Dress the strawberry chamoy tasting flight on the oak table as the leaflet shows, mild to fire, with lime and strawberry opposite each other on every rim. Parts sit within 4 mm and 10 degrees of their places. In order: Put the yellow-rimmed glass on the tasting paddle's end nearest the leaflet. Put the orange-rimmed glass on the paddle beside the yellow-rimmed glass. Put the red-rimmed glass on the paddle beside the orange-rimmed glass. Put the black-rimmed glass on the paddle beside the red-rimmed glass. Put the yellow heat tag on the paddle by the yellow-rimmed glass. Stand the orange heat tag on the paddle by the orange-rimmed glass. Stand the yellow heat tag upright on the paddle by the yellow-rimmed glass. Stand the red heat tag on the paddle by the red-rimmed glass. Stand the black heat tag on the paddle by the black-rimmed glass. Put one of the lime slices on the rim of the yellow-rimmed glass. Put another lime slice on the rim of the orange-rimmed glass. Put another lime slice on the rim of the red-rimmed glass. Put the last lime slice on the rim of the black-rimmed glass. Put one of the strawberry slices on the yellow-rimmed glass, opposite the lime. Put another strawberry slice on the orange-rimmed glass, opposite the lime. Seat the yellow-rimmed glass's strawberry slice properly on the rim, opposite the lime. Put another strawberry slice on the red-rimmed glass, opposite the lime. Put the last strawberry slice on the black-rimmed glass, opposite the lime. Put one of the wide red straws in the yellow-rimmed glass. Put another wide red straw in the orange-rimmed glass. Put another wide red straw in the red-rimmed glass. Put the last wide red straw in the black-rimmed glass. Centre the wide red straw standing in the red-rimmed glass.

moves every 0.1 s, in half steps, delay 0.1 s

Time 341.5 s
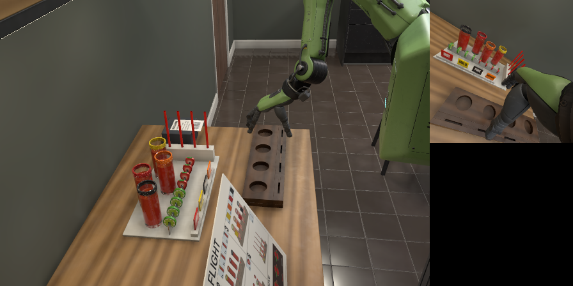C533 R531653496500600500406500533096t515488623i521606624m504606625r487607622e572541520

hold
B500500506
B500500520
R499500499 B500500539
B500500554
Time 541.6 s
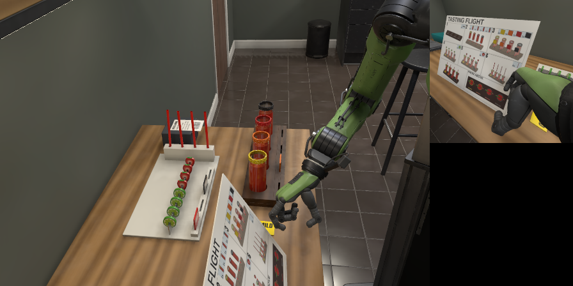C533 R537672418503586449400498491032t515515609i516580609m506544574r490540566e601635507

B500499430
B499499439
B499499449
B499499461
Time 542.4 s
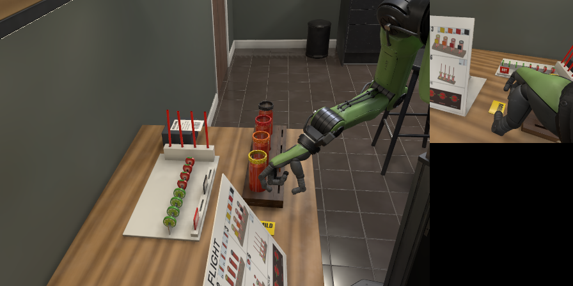C533 R533672447489586451402498519032t515515609i516580609m506544574r490540566e620635514

hold
hold
hold
R490518498 B500500500
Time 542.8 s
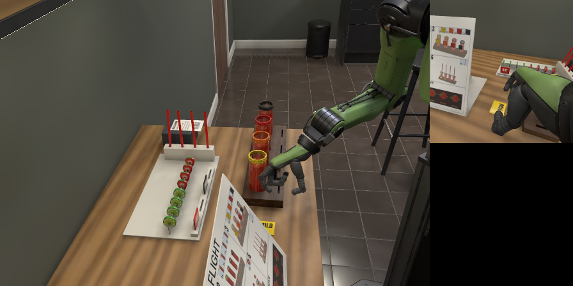C533 R533672447489586451402498518032t515515609i516580609m506544574r490540566e620635514

R479540499502502499500
R471560499501504497500
R464568499501504497500
R463570498501504497500
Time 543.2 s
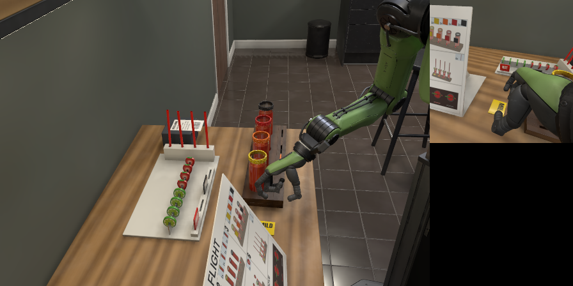C533 R530679446489587451402498520032t515515609i516580609m506544574r490540566e619637511

R468564498501504497500
R478552500
R487538500
R494522501
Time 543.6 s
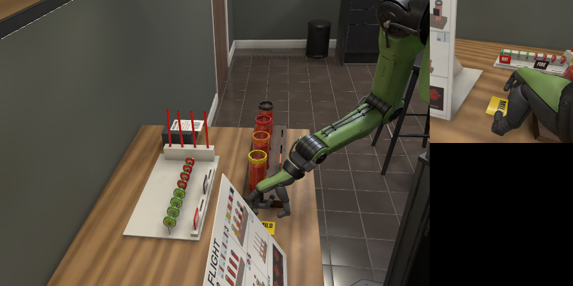C533 R523693446489587452402500522032t515515609i516580609m506544574r490540566e615641503

hold
R499500503
hold
hold
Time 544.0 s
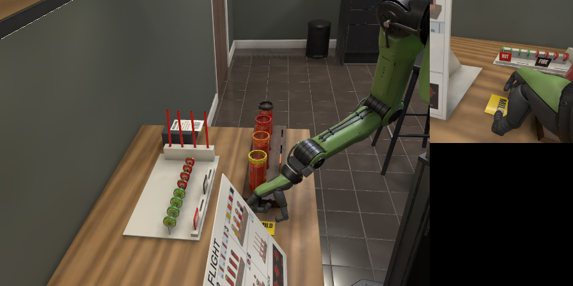C533 R523695446489587452402500522032t515515609i516580609m506544574r490540566e614641503

hold
R500504500
R500510500498502501500
R500516500
R500516500
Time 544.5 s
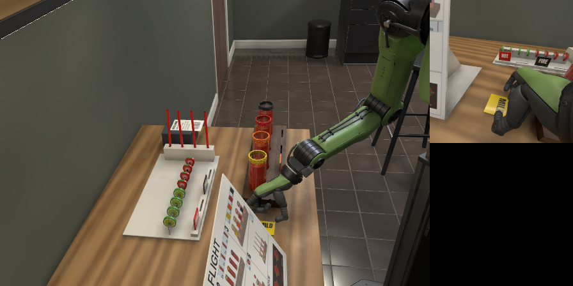C533 R523696446489587451403500522032t515515609i516580609m506544574r490540566e614641503

R500516500500500500500
R499514498
R502512499
R500510500
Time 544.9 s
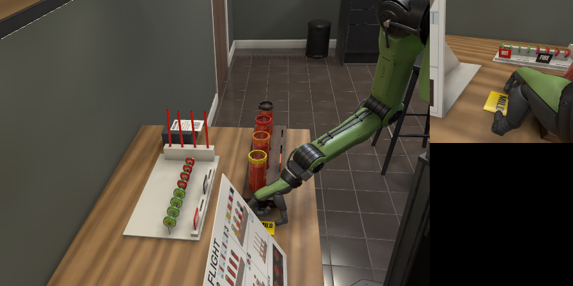C533 R523699446489586451403500522032t515515609i516580609m506544574r490540566e614642502

R500506500
hold
Rt500499500
hold
Rt500503498i500495498
Rt501505498
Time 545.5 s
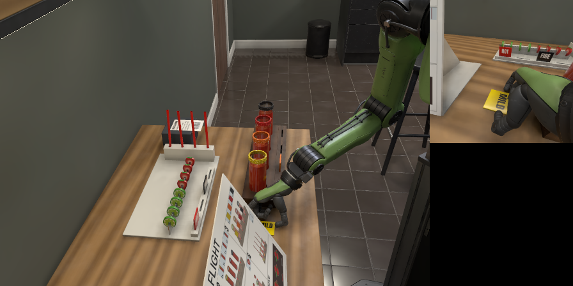C533 R523701446489586451403500522032t516515608i516580609m506544574r490540566e614642502

R500502500
R500502500498500501500t500502500i500499500
Rt500502499i501497499m500500499r500500499
R500500500t500504499i501495499m500500497r500500497
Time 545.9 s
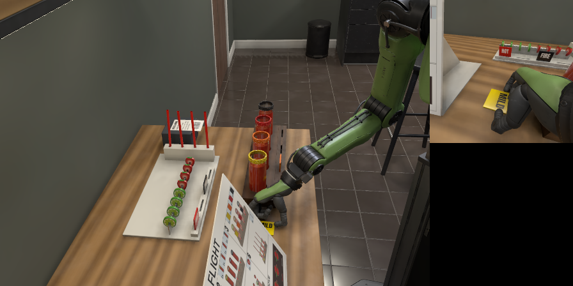C533 R523701446489586450403500522028t516517607i516577607m506544574r490540566e614642502

hold
Rt499504499m500500497r500500497
R500502500m500500497r500500497
Rm500500497
